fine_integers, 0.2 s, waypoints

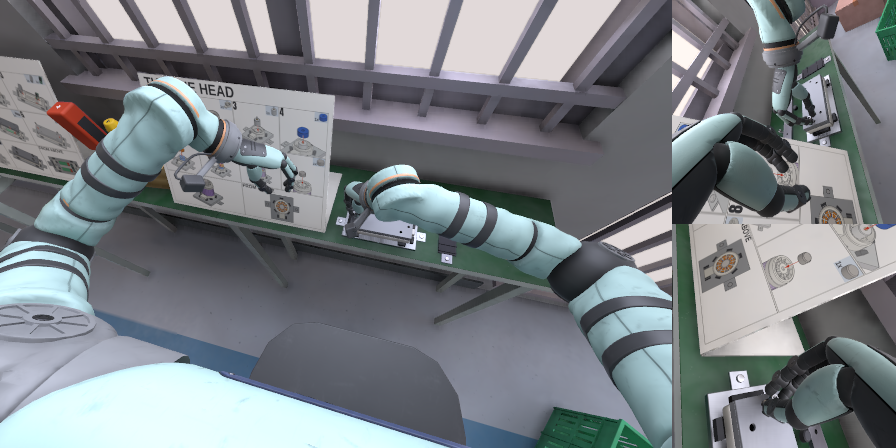R 444 66 838, 0 -1 -100, 77 64 -1, 2, tips 13 31 105, 21 46 105, 6 46 105. L 402 214 943, 0 -1 -100, -50 86 -1, 23, tips 13 -22 104, 20 -57 105, 6 -57 105. Base. Head 14 52. Camera 144 20 1323, 47 15 -87, 24 -97 -4
44379,6606,83767,-13366,-28418,98,249,1297,3105,10456,2053,4585,10542,560,4644,10530,40160,21447,94294,8185,-30323,133,2255,1256,-2157,10428,2010,-5683,10503,551,-5659,10542,0,0,0,2446,9082

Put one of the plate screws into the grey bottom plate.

44384,6550,83409,-13365,-28430,91,19,1312,3360,10386,2021,4483,10506,553,4525,10474,40160,21453,94290,8186,-30322,129,2256,1256,-2156,10424,2008,-5688,10501,552,-5736,10547,-3,3,0,2438,9077
